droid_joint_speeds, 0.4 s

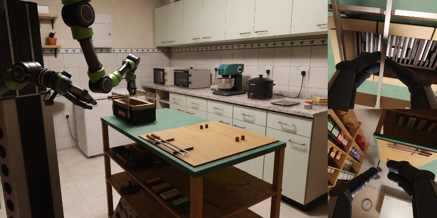R joints -11 -29 141 1 -35 -133, 438 -81 288, 53 59 -60, -84 41 -34, 15, tips 0 -17 145, 12 16 146, -12 16 147. L joints 91 13 105 -29 -99 -128, 33 685 194, 10 -5 -99, -88 46 -12, 2, tips 0 11 144, 12 -9 146, -12 -9 146. Torso joints 792. Base. Camera 1097 -708 440, -49 85 -20, 87 50 -2

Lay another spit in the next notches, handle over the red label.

[0.00, 0.00, 0.00, 0.00, 0.00, 0.00, 0.88, 0.000, 0.000, 0.000, 0.000, 0.000, 0.000, 0.000, 0.000, 0.000, 0.00, 0.00, 0.00, 0.00, 0.00, 0.00, 0.94, 0.000, 0.014, 0.002, 0.000, -0.016, 0.002, 0.000, -0.014, 0.002, 0.000, 0.000, 0.000, 0.000]
